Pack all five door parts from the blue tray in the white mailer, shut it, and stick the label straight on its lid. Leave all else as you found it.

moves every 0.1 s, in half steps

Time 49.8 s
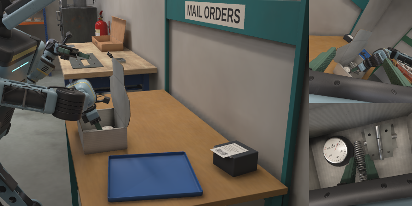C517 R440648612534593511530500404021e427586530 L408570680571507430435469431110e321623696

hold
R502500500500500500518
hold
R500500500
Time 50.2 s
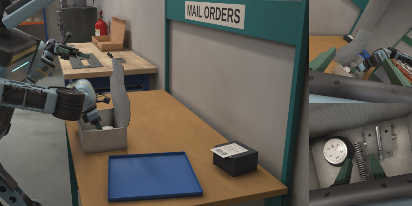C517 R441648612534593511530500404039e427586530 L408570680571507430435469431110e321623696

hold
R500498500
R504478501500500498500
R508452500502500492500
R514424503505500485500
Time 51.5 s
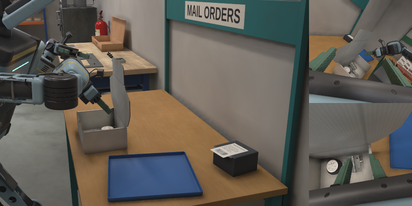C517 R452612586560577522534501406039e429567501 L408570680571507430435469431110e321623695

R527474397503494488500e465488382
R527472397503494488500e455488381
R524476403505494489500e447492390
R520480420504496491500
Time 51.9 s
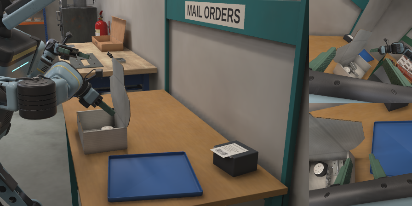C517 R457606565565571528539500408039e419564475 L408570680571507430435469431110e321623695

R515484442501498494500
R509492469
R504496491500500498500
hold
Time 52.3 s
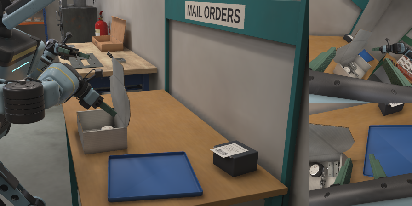C517 R459605559566569528539500408039e414564467 L408570680571507430435469431110e321623696

hold
hold
B494501504
B482504512
B468507522
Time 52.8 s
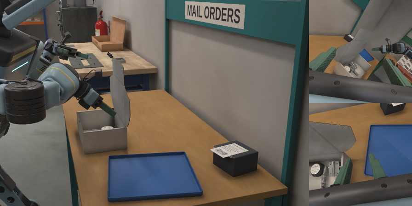C517 R457605562566569529541500409039e413564469 L405570682572508431436469430110e316623696

B455509530
B446511536
R496498499 B443511539
B443511539
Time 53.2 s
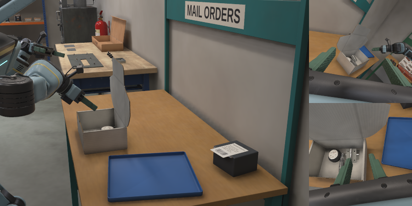C517 R436605579563569536550500413039e402564482 L371570693579507439444469424110e283623698

B448510535
B457509529
B469506522
B484503512
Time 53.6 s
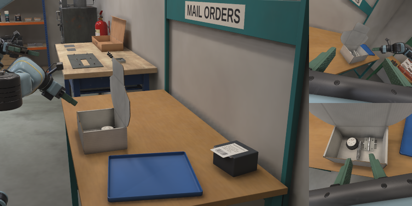C517 R415604592559569541557500418039e391564492 L340570700584507446451469419110e253623697

hold
hold
hold
hold
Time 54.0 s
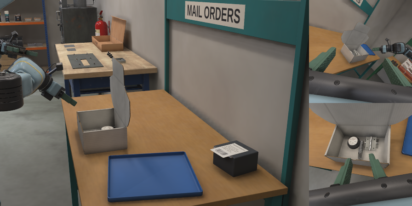C517 R416605592559569542558500418039e391564493 L340570700584507447451469418110e252623696

hold
hold
hold
R522478501506500493461 L526508493504500501470
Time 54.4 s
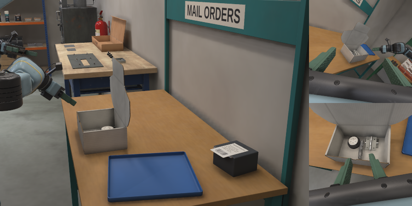C517 R415605592559569542558500418039e391564493 L340570700584507447451469418110e252623696

R545454502512500484500 L552518487509500504500
R565434502517498477500 L578526482515500505500
R578422501522498474500e487492475 L592532482517500506500
R584414500525498471500e487492477 L599534479517500506500
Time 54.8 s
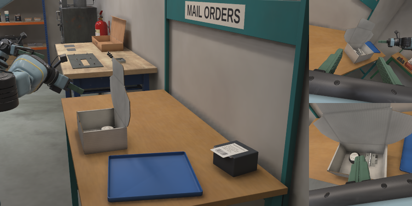C517 R428592593568554550559501419000e389563488 L355575696584515447452475416080e256619704

R582414502523498470500e491498484 L599534479519498506500
R582414502523498470500e495504493 L599534479519498506500
R582416500523500470500e498508498 L599534479519498508500
R582416502523500470500e503510505 L601532479519498508500
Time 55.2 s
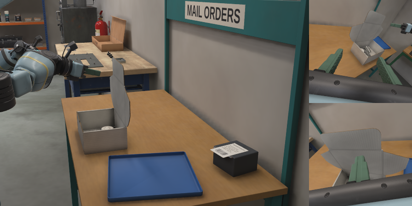C517 R446573593577529558560502420000e388563486 L376582692583526450453484413080e265609716

R580424508522498474500e509512516 L599534479517500506500
R568450515516498481500e513514525 L584530482515500505500
R557470521509500488500e515510532 L569522487513498505500
R550484523506500491500e517510534 L562522489511498505500
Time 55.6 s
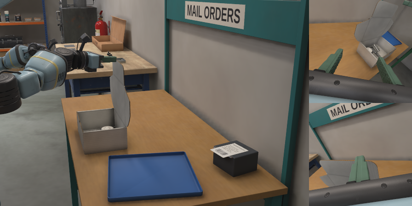C517 R461562596579510561561503421000e390565492 L395589687581535454453493412080e278594728

R546492525 L562520489512498503500e568494509
R543504528503500497500 L564520490512500503500e579542487
R541506529e515518542 L565520486511500505500e583554475
R532520523e510540537 L574526482513500505500e592544473
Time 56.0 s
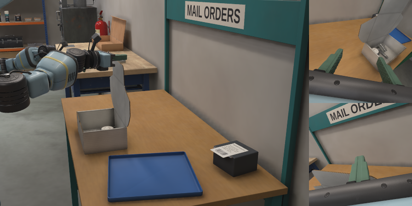C517 R471562602579507561561502421000e394567500 L408594685581541458454499411080e294598727

R518530512e502562527 L586528480515500505500e601532469
R503534503e497568516 L593530478517500506500e607524462
R490520498e493554505 L593528478519500506500
R481512494e490542498 L578526482515500505500
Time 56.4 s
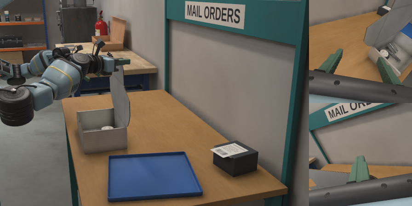C517 R472566604579506561561502421000e393579504 L428600681578550463453508412080e316604719

R477516493e489540495 L558520488511498505500
R477520493e486546497 L536512494506498501500
R475522492e484556500
R471522500500498498500e475586519
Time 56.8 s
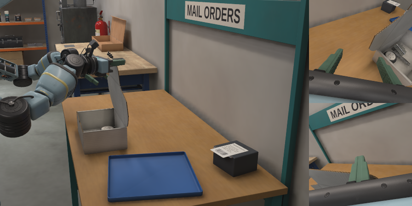C517 R467566602579505561561502421000e391588503 L436602679578553466454512412080e325604714

R474526498501500494500e459624546
R476530497502500492500e444636567
R477538495502500490500e431634581
R475550492503500488500e413626585
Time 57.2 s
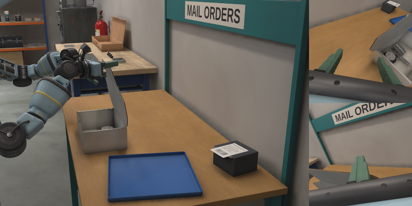C517 R460567600579497562562499421000e381613516 L435602679578553466454512412080e325604715

R473564492503502486500e409606568
R475558492506502483500e418576539
R475548492506500483500e431554515
R479548493504500482500e441542507
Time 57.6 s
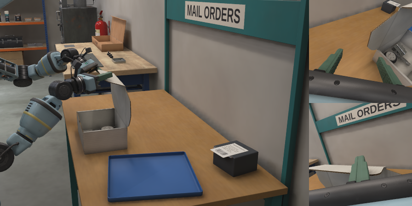C517 R454578599578487561561495421000e364631525 L436602679578553466454512412080e325604715

R486550497503500484500e450534503
R494550499503500488500e460524503
R498538500
R500520500501500496500
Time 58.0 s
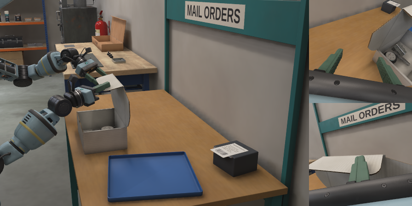C517 R452588598577479560560491421000e355637526 L436602679578553466454512412080e325604715

R502508500500500498500
R502504500
hold
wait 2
L502502500
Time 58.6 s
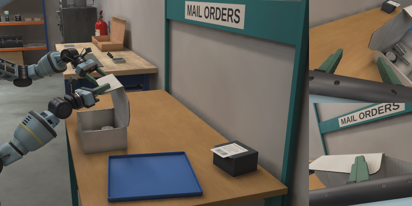C517 R452588598577478560560491420000e355637526 L436602679578553466454512412080e325604715

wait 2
L502500500
hold
R502500502500500502540
R506486493494498507540e513494499
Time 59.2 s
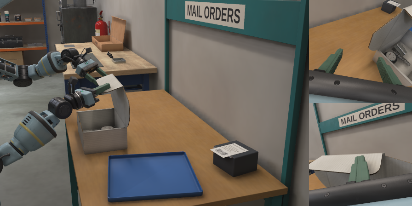C517 R452588598577478560560491420004e355637526 L436603679578553466454512412080e325604715

R513468480487494511540e534480483
R519458461480490516540e556460449
R522462446475486519540e567444421
R522480429473486521532e561436401
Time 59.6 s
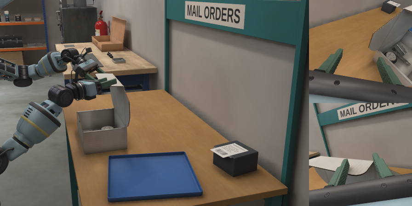C517 R456581590574495567566488426062e365629517 L436602679578553466454512412080e325604715

R522502419472486523500e546428387
R523520415472486523500e533424390
R527530416472486523500
R531546423472488523500
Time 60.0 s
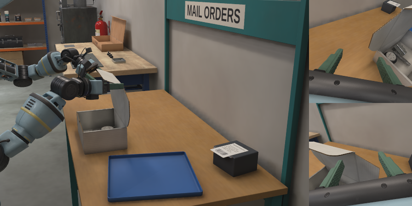C517 R461585573566521573575486436080e372614495 L436603679578553466454512412080e325604715

R534554430472488523500
R537566436472486523500 L500500500
R538570441475488521500
R531560452480490518500
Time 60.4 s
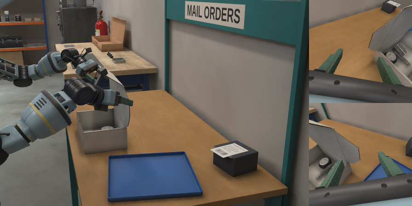C517 R469598558553545572583487446080e376605489 L436603679578553466454512412080e325604715

R522544466485492513500
R512524482490496506500
hold
hold
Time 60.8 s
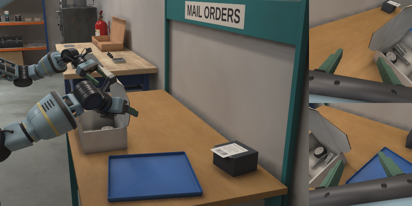C517 R472604553548553570586488451080e378602489 L436603679578553466454512412080e325604715

R534518512504510491500 L533514516502492490500
R569532523508520481500 L567526529504484480500
R577532533510522482500 L579528524502482480500
R566516535510518484500 L573512512500482482500
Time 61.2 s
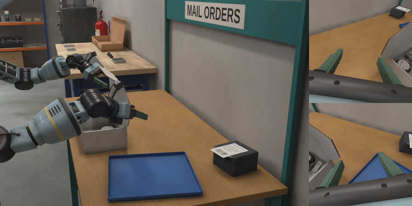C517 R483609558559545567579483441080e380606496 L447607683586545474463517409080e329608710

R545504539507514487500 L557502494499486485500
R526498541506510493500 L541498480500492490500
R505498532503504497500 L520498476
R488500518 L503500478500498498500
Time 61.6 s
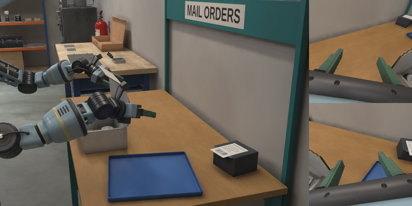C517 R489609565567538564574481435079e382607504 L456607680590538480471520406079e335610703

R477500509498500498500 L488500479
R473500510498498498500 L481498475502502498500
R468498513497496495500 L477498472504504499500
R466498515495494495500e484518490 L476498470506506499500
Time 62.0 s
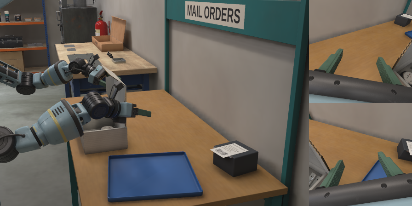C517 R484609566567538564574478436079e380609501 L453606677590538480470522407079e332612704

R464498516491490494500 L474498470511508498500
R459498518490486492500 L475496464515512499500
R460496524486482491500 L479496458516518502500
R463496529483478492500 L485496456518524502500
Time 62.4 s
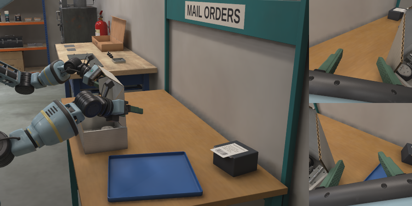C517 R476608569562539568578469446080e377611498 L448606670588540475462531413080e330611706

R470494532481474492500 L491494457520526502500
R477496532479472491500 L495496460522528503500
R481496531481472492500 L498496465521528505500
R483496529481472494500 L501496467520528504500
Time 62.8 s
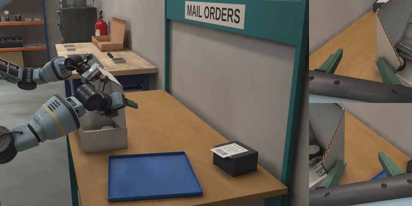C517 R470607576551546573585457468080e380607498 L446605662581546465444543429080e334606707

R488496528483472494500 L505494470518530504500
R487494530483470492500 L505494468518530502500
R487496530483470492500 L503494468518530502500
R485496530483472492500 L503496466516530502500
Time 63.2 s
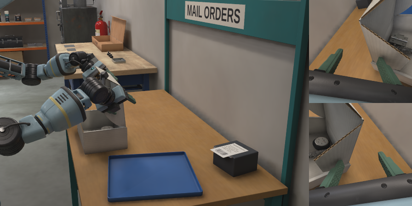C517 R468606582537553576586449494080e385601502 L447604655571554455430551450080e340600706

R485496530485472493500 L503494468516528502500
R485496531485470493500 L503494466516528502500
R485496530485470493500 L503496466516530500500
R486498528485472493500 L503498468516528500500
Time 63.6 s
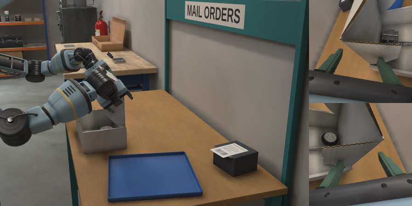C517 R465605588524561576581445519080e389596508 L448603648560561448421555474080e347595702

R492498519491484494500 L502500482510516500500
R498498508498494498500 L502500492502506500500
hold
R500500500
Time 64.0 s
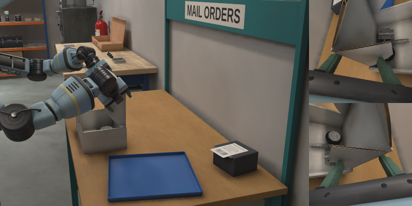C517 R464605590519563575578444527080e391594511 L448603646555563446419556482080e349593701

R498500502500500500500 L500500500500500498500
R487502501497490493500 L487502493507506495500
R475502503493478484500 L472504486512514490500
R466502505492474480500 L467504482515518487500
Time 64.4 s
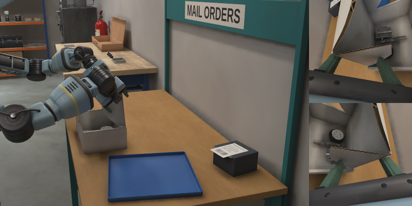C517 R460605590516564575570439537080e390595509 L444603644555564446421561492080e348594702

R466502505493474478500 L469506481518520485500
R467508503495476476500 L472512479518520484500
R467514503495478474500 L472516479518522482500
R465520500495478474500 L472518479518522482500
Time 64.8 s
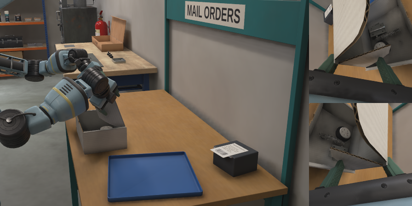C517 R453607591515564575551430550080e388597505 L438606640555564447430570512080e345595705

R466520498495478474500 L471520481518522482500
R467524499495478474500 L473524484518524482500
R467526499494476472500 L473526484518524482500
R468528497493478474500 L473528484518522482500
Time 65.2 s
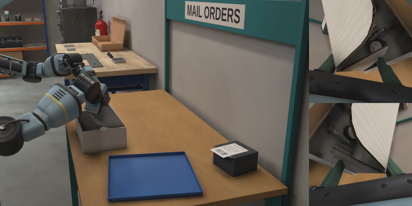C517 R446612590515564575527424560080e384601500 L432611637555564446444576533080e341597707

R471524493495480476500 L472526488518520484500
R480504477497488485500 L478520505513514489500
R489480459 L486516526506508493500
R490462443 L497520532503504497500
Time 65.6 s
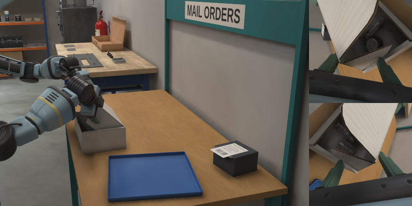C517 R442611584515564575516423562080e381602494 L428615639555564446454577544080e337599710

R484454435 L504524530
R473448437e480484452 L511528523
R463448445502500500500 L516528518
R455448455504506499500 L518526512
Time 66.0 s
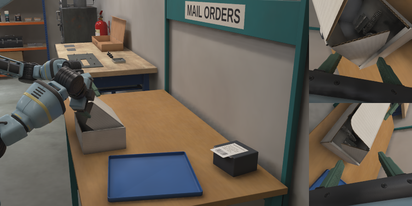C517 R436600571516564576516423561080e377599484 L431620643556563446455577544080e335600711

R449446462507514497500 L518526512
R443446473510522494500 L516522510
R441452481510526492500 L515518505
R461470491507518495500
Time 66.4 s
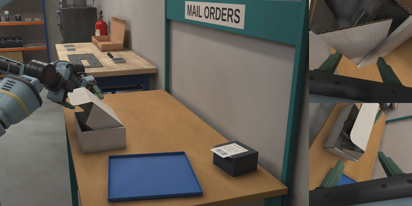C517 R424589565531558575522418553080e367595471 L434623645556563446455578544080e336601709

L504508501
R502500500
R502500500
hold
hold
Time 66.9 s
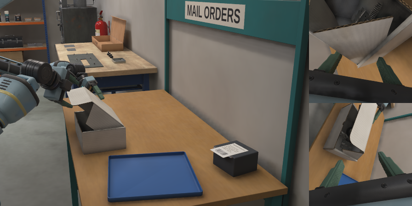C517 R423589565532557576523418553080e366595469 L434623645556563446455577544080e336601709

R502500500
R504500499
hold
R500500500
hold
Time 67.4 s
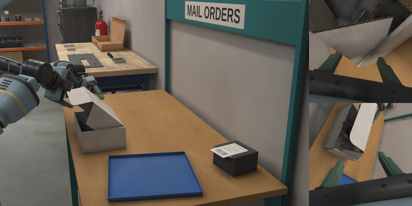C517 R424589565532557576523418553080e366595469 L434623645556563446455577544080e336601709

hold
R484500544502500498460
R468500587504500499460 L498506500502500502500
R461500604505500497460
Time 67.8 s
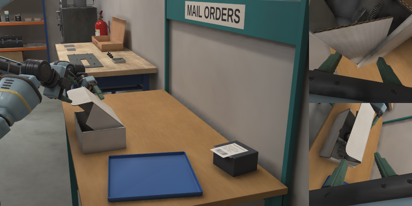C517 R419589577532556577522417551056e370597474 L434623645556563446455577544080e336601709

R464500597505500497460 L498508500501502504500
R469502585504500499460
R472504578502500498466 L498506500
R476506572
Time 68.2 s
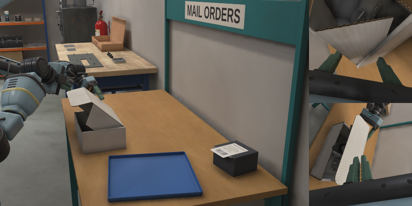C517 R413589595533553578520415549000e378602488 L434623645555564446454577544080e336601709

R479506567502498500500 L498506500
R482518562
R485530556500500500500
R490542545
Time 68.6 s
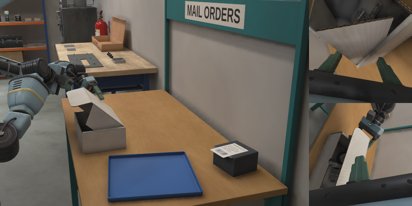C517 R409594608533553578520415549000e381606500 L434623645555564446454577545080e336601709

R493548531
R498548516502500498500
R503544507507500497500 L498506500
R510544502513500495500
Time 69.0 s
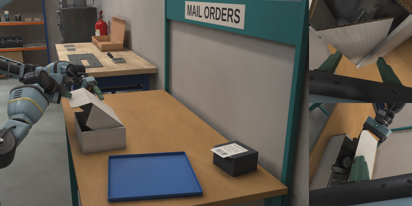C517 R409604612533550580519413546000e378612502 L434624645555564446454577545080e336601709

R516546503520500492500 L498508500
R524544503527500490500 L496508499
R530538505529500488500 L494510499
R536530506527502488500 L494510499
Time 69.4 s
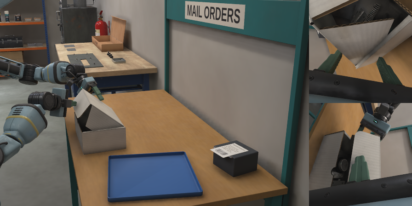C517 R414613613536530588512405528000e368621497 L434624645555564446454577545081e336601709

R535522508523502489500 L494510499502500502500
R524512503514502491500
R512502501
hold
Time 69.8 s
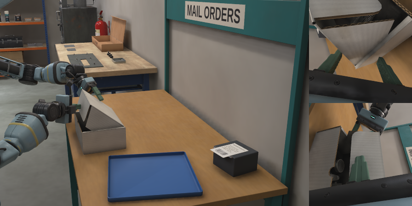C517 R417615614538521590508402519000e364623497 L433624645555564446454577544081e336601709

R504498499500500500500 L496508499
hold
hold
hold
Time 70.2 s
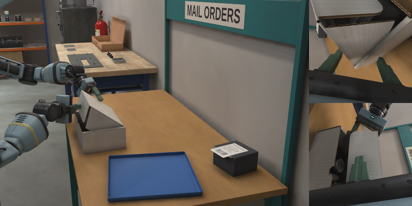C517 R417615613537520590508402519000e365623496 L433625645555564446454577545080e336602709

R500500502 L494508490503500503500
R498504502 L490510481504498501500
R496512501 L488512481
R496520499 L489514487
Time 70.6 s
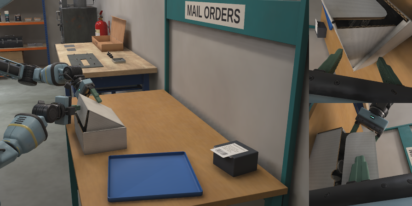C517 R416617614537520591508402519000e364624496 L431626643556565448453576545080e335602709

R498524500 L490514492
R498526498 L490516492
R497522493 L489516493
R496514483 L491518494
